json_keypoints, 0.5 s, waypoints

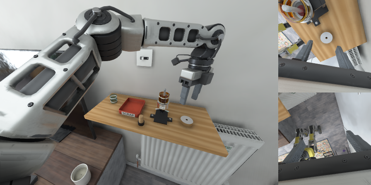R 341 -390 1299, 0 0 -100, 0 -100 0, 110. L 490 17 1076, 0 0 -100, 84 -54 0, 62. Base. Head 28 28. Camera 120 43 1270, 78 42 -47, 47 -88 0
{"right": {"points": [341.1, -390.4, 1418.8, 341.2, -325.4, 1298.8, 341.1, -455.4, 1298.8]}, "left": {"points": [489.9, 16.3, 1195.6, 524.5, -5.4, 1075.5, 455.2, 38.6, 1075.6]}, "base": [0.0, 0.0, 0.000], "head": [0.492, 0.488]}

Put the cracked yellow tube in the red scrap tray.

{"right": {"points": [341.1, -390.3, 1418.9, 341.1, -325.3, 1298.9, 341.1, -455.3, 1298.9]}, "left": {"points": [469.5, 99.4, 1237.9, 508.8, 85.8, 1118.1, 431.4, 113.0, 1117.7]}, "base": [-0.2, 0.0, 0.000], "head": [0.489, 0.488]}
